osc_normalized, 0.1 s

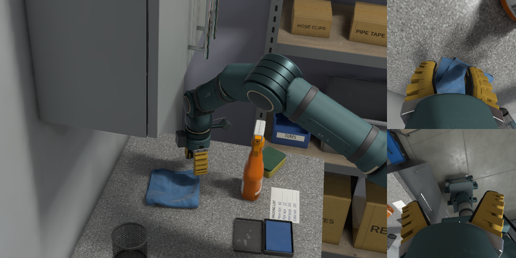R 459 75 248, 0 0 -100, 0 -100 0, 87. L 284 712 55, 0 0 -100, -82 -57 0, 52. Camera -905 384 1058, 78 22 -59, 31 -95 5

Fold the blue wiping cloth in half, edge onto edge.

[0.000, 0.000, 0.000, 0.000, 0.000, 0.000, -1.00, 0.010, -0.002, 0.004, 0.000, 0.000, -0.098, -0.16]
